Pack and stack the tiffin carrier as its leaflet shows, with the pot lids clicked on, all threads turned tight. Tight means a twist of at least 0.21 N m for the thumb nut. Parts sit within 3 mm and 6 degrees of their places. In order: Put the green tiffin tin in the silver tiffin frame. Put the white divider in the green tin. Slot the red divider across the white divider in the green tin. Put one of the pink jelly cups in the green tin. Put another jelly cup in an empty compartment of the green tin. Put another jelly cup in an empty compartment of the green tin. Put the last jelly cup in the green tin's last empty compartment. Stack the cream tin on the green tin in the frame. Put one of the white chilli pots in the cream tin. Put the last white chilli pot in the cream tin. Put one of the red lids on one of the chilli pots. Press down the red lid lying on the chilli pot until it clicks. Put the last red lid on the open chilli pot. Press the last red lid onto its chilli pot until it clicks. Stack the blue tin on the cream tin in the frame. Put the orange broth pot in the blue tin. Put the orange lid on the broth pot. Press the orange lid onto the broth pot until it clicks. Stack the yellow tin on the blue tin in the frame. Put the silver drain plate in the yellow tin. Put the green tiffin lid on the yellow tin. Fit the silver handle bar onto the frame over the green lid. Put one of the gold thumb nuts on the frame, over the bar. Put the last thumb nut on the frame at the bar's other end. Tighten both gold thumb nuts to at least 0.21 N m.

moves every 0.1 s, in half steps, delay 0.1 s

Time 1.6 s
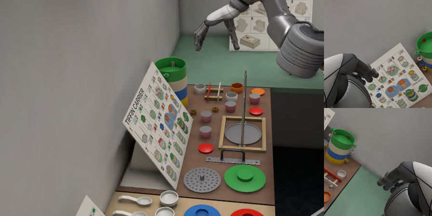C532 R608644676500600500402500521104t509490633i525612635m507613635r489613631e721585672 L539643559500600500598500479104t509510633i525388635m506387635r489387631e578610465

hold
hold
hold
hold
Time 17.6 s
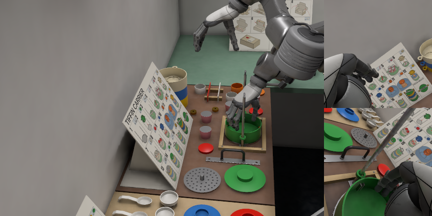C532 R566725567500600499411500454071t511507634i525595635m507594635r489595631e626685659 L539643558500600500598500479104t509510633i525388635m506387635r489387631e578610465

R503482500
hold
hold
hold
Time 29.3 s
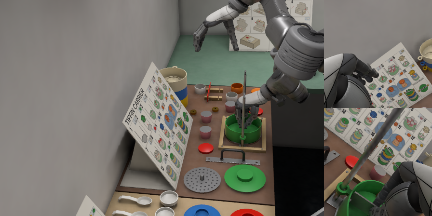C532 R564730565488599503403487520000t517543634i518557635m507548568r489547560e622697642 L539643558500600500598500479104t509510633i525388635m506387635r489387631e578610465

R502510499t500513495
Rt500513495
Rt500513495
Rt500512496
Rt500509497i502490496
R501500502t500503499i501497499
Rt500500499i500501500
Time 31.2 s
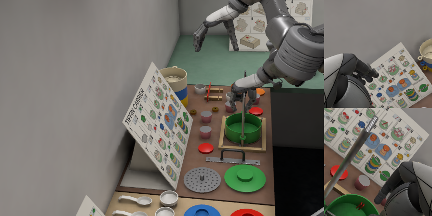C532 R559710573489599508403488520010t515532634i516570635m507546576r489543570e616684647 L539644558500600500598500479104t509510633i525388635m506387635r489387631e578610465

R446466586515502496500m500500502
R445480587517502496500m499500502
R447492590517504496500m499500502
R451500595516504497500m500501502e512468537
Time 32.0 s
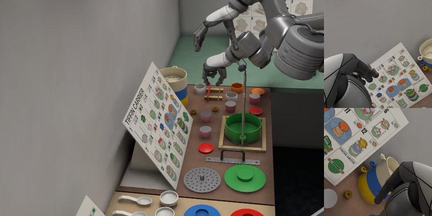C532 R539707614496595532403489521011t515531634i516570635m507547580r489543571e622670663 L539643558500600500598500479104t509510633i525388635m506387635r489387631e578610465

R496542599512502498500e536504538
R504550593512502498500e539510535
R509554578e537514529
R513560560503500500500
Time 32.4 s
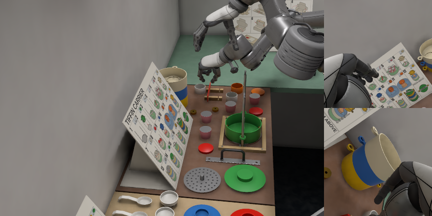C532 R538717635499592540403490521011t515531634i516570635m507547580r489543571e630672671 L539643559500600500598500479104t509510633i525388635m506387635r489387631e578610465

R511552535
R506540513
R503522500
hold
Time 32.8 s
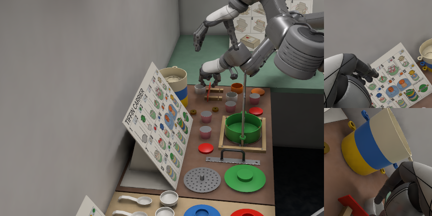C532 R539727641499592540403490521011t515531634i516570635m507547580r489543571e634676672 L539643559500600500598500479104t509510633i525388635m506387635r489387631e578610465

hold
hold
hold
R500510500t500501500i500498500
R499520498t500504500i500495500
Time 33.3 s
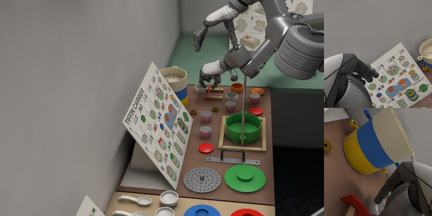C532 R539728641499592540403489521011t515531634i516570635m507547580r489543571e634676672 L539643559500600500598500479104t509510633i525388635m506387635r489387631e578610465

R500524497
R502522499t501504500i501495500
R502516499t501503500i501495500
R502508499t501503500i501495500
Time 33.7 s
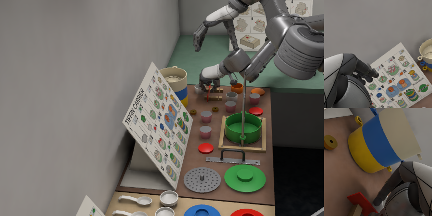C532 R539733641499592540403490521004t516536634i517564636m507547580r489543571e634679671 L539643559500600500598500479104t509510633i525388635m506387635r489387631e578610465

R502502499t500503500i500495500
Rt500503500i500495500
Rt500503501i500495500
Rt501503501i501496500
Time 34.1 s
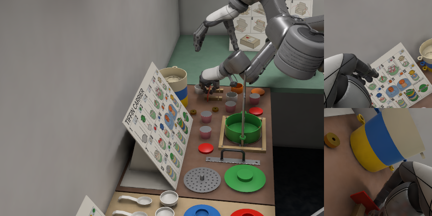C532 R539734641499592540403490521000t517539634i517559636m507547580r489543571e634679671 L539643559500600500598500479104t509510633i525388635m506387635r489387631e578610465

Rt501504500
Ri501496499
Rt501508497i501491497m500500498r500500498
R502496499t501512495i502485494m500500496r500500497
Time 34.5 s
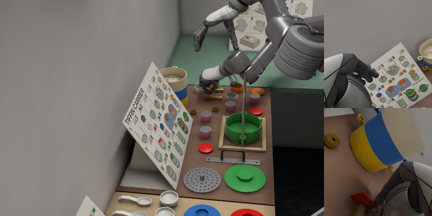C532 R539734641499592540403489521000t517541635i518557636m507547580r489543571e634679671 L539643559500600500598500479104t509510633i525388635m506387635r489387631e578610465

R502484499t501514495i502485494r500500497
R502464499500498500500t501514495m500500497r500500497e494478505
R496442493502490499500t501514495m500500497r500500497e489462509
R490424482502480499500t501514495m500500497r500500497
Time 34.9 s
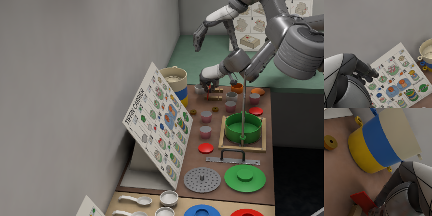C532 R539729641498592540403489520000t517541634i518555635m507547576r489543567e634675672 L539643559500600500598500479104t509510633i525388635m506387635r489387631e578610465

R479418465500472500500t501514495m500500497r500501497
R471418449500468500500t501514495m500500497r500501497
R472424435500464500500t501514495m500500497r500501497
R478434425498462501500t501514495m500500497r500501497e473460489
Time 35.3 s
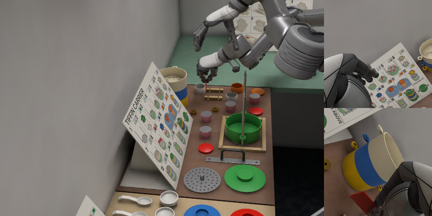C532 R533712633490591540401490498000t517541634i518555635m507547572r489544563e630666672 L539643559500600500598500479104t509510633i525388635m506387635r489387631e578610465

R488446425498464501500t501514495m500500497
R495454424500464500500t501514495m500501497r500501498
R505462424499462498500t501514495r500502499
R512466423499462498500t501514495
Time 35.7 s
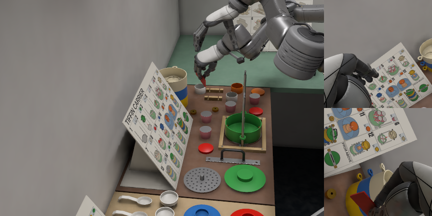C532 R530702616479591536405490471000t517541634i518555635m507548568r489546561e625660670 L539643559500600500598500479104t509510633i525388635m506387635r489387631e578610465

R520472424498462501500t501514495
R527478426498462501500t501514495
R534484428499464498500t501514495
R539488431499464498500t501514495e496488498
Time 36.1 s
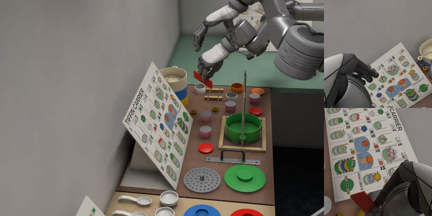C532 R534696600470591528417490446000t517541634i518555635m507548568r489547560e624657669 L539643558500600500598500479104t509510633i525388635m506387635r489387631e578610465

R546494434500462500500t501514495e498488501
R550498435500462500500t501514495e500490503
R557506437499464498500t501514495
R563512441499464498500t501514495
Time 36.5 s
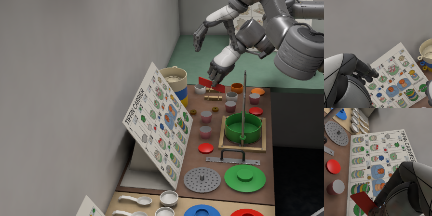C532 R543696585463591520435490425000t517541634i518555635m507548568r489547560e624655670 L539644558500600500598500479104t509510633i525388635m506387635r489387631e578610465

R569522446499462498500t501514495
R572532449499462498500t501514495
R575546456499462498500t501514495
R575556462499464498500t501514495
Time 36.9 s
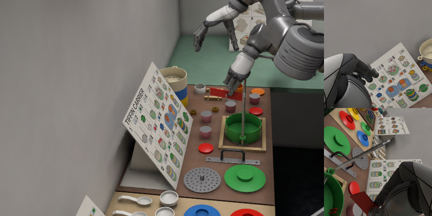C532 R557701573460591509458490410000t517541634i518555635m507548568r489547560e626659671 L539643558500600500598500479104t509510633i525388635m506387635r489387631e578610465

R564568474499468498500t501514495
R549572483499474498500t501514495
R529562492499484498500t501514495
R513546497499492498500t501514495
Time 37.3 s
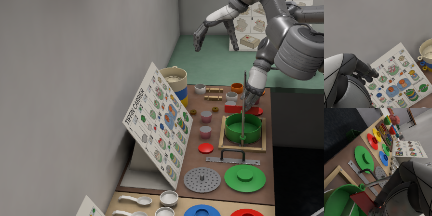C532 R568713568459591500476490403000t517541634i518555635m507548568r489547560e629665672 L539643558500600500598500479104t509510633i525388635m506387635r489387631e578610465

R504524499t501514495
R502508499500498500500t501514495
R502498499t501514495
Rt501514495
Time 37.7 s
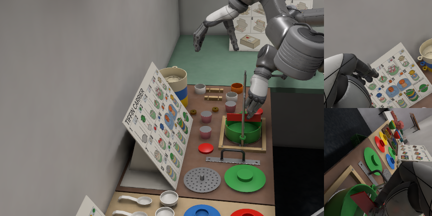C532 R569720567459591498480490403000t517541634i518555635m507548568r489547560e630669672 L539643558500600500598500479104t509510633i525388635m506387635r489387631e578610465

R503498500t501514495
R502506499503502500500t501514495
R502514496t501514495
R502520496503502500500t501514495
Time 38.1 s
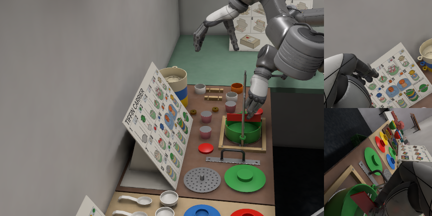C532 R569721567459591499480490403000t517541634i518555635m507548568r489547560e630670671 L539643559500600500598500479104t509510633i525388635m506387635r489387631e578610465

R502522499t501514495
R502524499t501514495
R502524499t501514495
R503522500t501514495
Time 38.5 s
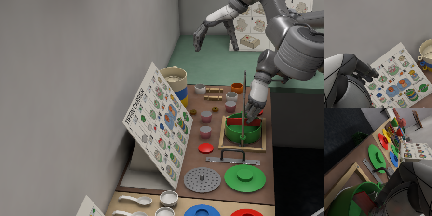C532 R569726567459591501479491403000t517541634i518555635m507548568r489547560e630674670 L539643558500600500598500479104t509510633i525388635m506387635r489387631e578610465

R503522500t501514495
R502522499t501514495
R502520499t501514495
Rt501514495
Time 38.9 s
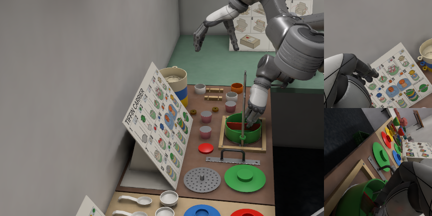C532 R569730567459591501479491403000t517541634i518555635m507548568r489547560e631677670 L539643558500600500598500479104t509510633i525388635m506387635r489387631e578610465

R503502500t501514495
Rt501514495
R502498499t501514495
Rt501514495
Rt501514495
Rt500507498i501493498
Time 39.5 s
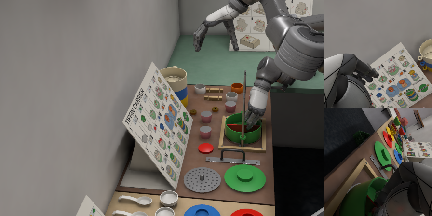C532 R569732567459591501479491403000t517542634i518555635m507548568r489547560e632678669 L539643558500600500598500479104t509510633i525388635m506387635r489387631e578610465

R502500499t500499500i500499500
Ri500501500
hold
Rt500500499i500501500
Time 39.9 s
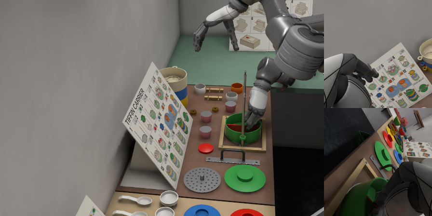C532 R569732567459591500479491403000t517539634i518555636m507548568r489547560e632678669 L539643558500600500598500479104t509510633i525388635m506387635r489387631e578610465

Ri500503500
R501492502t500496500i499509500m500500501
R503474500t499492500i498518499m500499506r500498505
R502450499t498489500i498519497
R500430497t498489500i499514499m500499508r500499506e481440508
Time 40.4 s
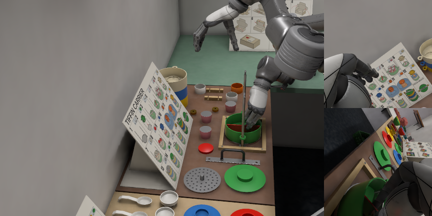C532 R569729567459591500479491403007t516534634i517566635m507548571r489546563e631675670 L539644559500600500598500479104t509510633i525388635m506387635r489387631e578610465

R492418494t498489500i499509501r500499506
R481414490t498489500i500507501m500500506
R465420495502502499500t498489500i500509501m500500502r500498504
R448432509500506497500t498489500i500510500m500500502r500499502
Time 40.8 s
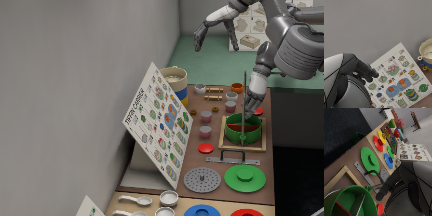C532 R566712566459591501479491403027t514520634i516580635m507547578r489544570e625660670 L539643558500600500598500479104t509510633i525388635m506387635r489387631e578610465

R438448528502508496500t499492500i500508500m500500501
R430462547502510496500t499496500i500505500
R427476562502514496500t500499500
R428490570501516494500
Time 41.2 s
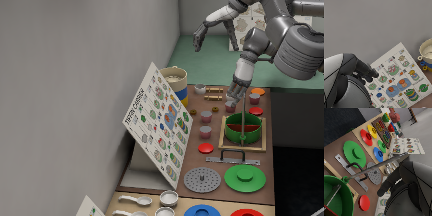C532 R552702573462593504472493404041t512511634i516589635m507547580r489543571e623648670 L539644558500600500598500479104t509510633i525388635m506387635r489387631e578610465

R433508570502514493500
R438524569503514495500
R444542561502514496500
R455564550502514496500
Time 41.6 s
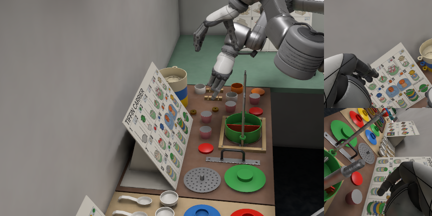C532 R538705589468594509462496408041t512511634i516590635m507547580r489543571e623646670 L539643558500600500598500479104t509510633i525388635m506387635r489387631e578610465

R470576533502512496500
R484580518500508497500e488544482
R494568508502506499500
R500552503
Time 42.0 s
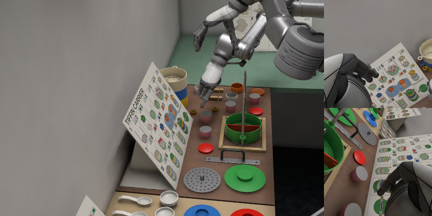C532 R531721596472595511455497411041t512511634i516590635m507547580r489543571e621654667 L539643559500600500598500479104t509510633i525388635m506387635r489387631e578610465

R502532499
R503512497
R503500497
hold
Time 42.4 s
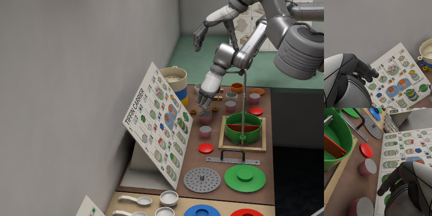C532 R531727596472595512454498411041t512511634i516590635m507547580r489543571e621658667 L539643558500600500598500479104t509510633i525388635m506387635r489387631e578610465

hold
hold
hold
R503498497
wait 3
R503510497t500502500i500497500
R502520496498498501500t500503500i500495500
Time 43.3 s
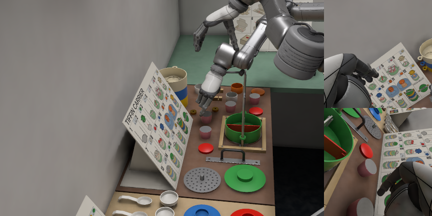C532 R531727596472595512454498411041t512511634i516590635m507547580r489543571e621658667 L539643558500600500598500479104t509510633i525388635m506387635r489387631e578610465

R503522497i500495500
R503520500t500502500i500495500
R502516499501500502500t500502500i500495500
R502508499i500495500
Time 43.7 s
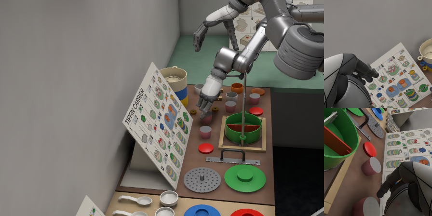C532 R531732595471595511455497411035t513514634i516584635m507547580r489543571e622662666 L539643559500600500598500479104t509510633i525388635m506387635r489387631e578610465

R503502497t500502500i500495500
Rt500503500i500495500
Rt501503500i500495500
Rt501504500i500495500
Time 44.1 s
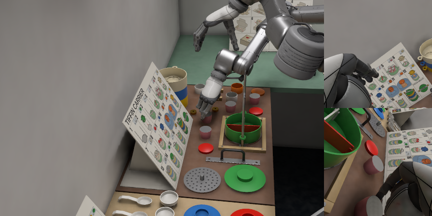C532 R531733595471595512455497411030t513516634i516578636m507547580r489543571e622662666 L539643558500600500598500479104t509510633i525388635m506387635r489387631e578610465

Rt501505500i500494500
Rt500501500i500499500
Rt500504500i500495499r500500499
R502496499t500506499i501494498m500500497r500500497
R502486499t501508499i501492498
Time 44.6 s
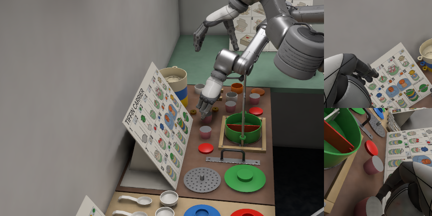C532 R531733595471595512455497411026t513519634i516575636m507547580r489543571e622662666 L539643558500600500598500479104t509510633i525388635m506387635r489387631e578610465

R504470499t501508499m500500496r500500497
R509448498500504500500t500507499m500500497r500500497
R516430497500508500500t500507499m500500497r500500497
R528418490500518500500t500507499m500500497r500501497
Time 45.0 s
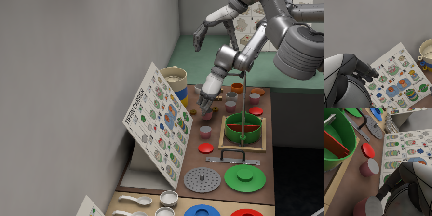C532 R532725595471595512453497412025t513519634i517574635m507547575r489544567e623657668 L539644559500600500598500479104t509510633i525388635m506387635r489387631e578610465

R539414481500526500500
R547424469500532500500
R551438455500534500500t500507499m500501499r500501499
R554460446502534499500e478504477
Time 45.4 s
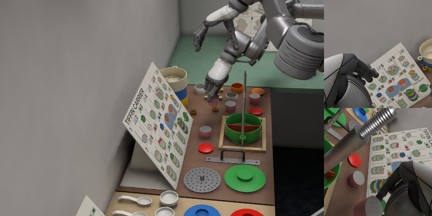C532 R541709591474595517437497423025t513519634i517574635m507547573r489544564e624656670 L539643559500600500598500479104t509510633i525388635m506387635r489387631e578610465

R556478439500534497500e471510467
R557500440500532500500
R553520448500528500500
R547540466502522499500
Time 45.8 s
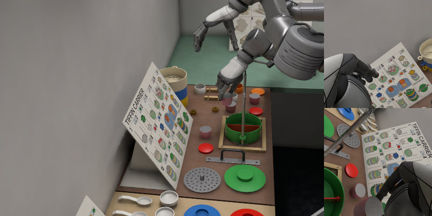C532 R552706579479595523420496440026t513519634i517574635m507548572r489545564e619661663 L539644558500600500598500479104t509510633i525388635m506387635r489387631e578610465

R539552484502518499500
R523550494
R512540498
R504522499
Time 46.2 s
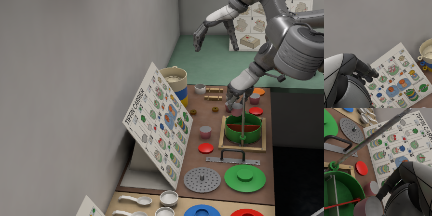C532 R558716576482595525414497449026t513519634i517574635m507548572r489545564e619670660 L539643558500600500598500479104t509510633i525388635m506387635r489387631e578610465

hold
hold
hold
R498506501
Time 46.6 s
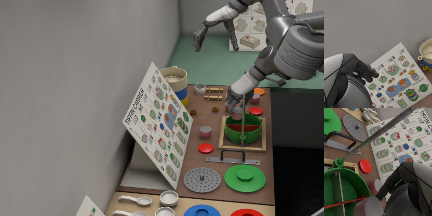C532 R559718576482595525414497449026t513519634i517574635m507548572r489545564e619670660 L539643558500600500598500479104t509510633i525388635m506387635r489387631e578610465

R496514501
R496524501
R500530500
R503534500e506518498
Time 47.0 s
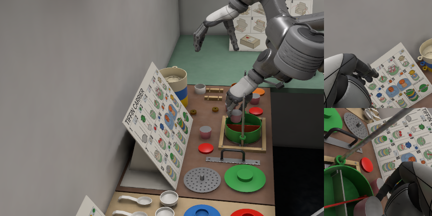C532 R558723576482595525414498449026t513519634i517574635m507548572r489545564e620674659 L539643558500600500598500479104t509510633i525388635m506387635r489387631e578610465

R503534500e505518496
R503532500e505516496
R503526500e506516498
R502514499
